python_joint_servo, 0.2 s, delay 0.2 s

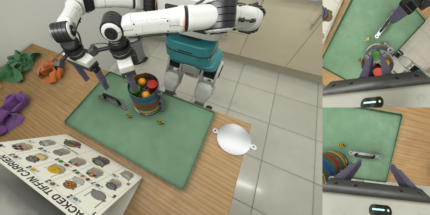R joints 107 46 -97 83 -79 97 -143, 519 -287 122, 0 0 -100, 0 -100 0, 114. L joints 119 -10 -108 54 -54 89 16, 483 -84 167, 0 0 -100, -69 -73 0, 24. Torso joints 304. Base. Camera 782 253 679, -42 -30 -85, -47 88 -7
right.servo_j([1.862, 0.805, -1.688, 1.454, -1.380, 1.689, -2.493])
right.gripper.move(0.114)
left.servo_j([2.070, -0.183, -1.888, 0.943, -0.940, 1.561, 0.285])
left.gripper.move(0.024)
torso.move(0.304)
base.move(0.000, 0.000, 0.000)

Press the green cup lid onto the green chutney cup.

left.servo_j([2.059, -0.179, -1.894, 0.961, -0.947, 1.544, 0.293])
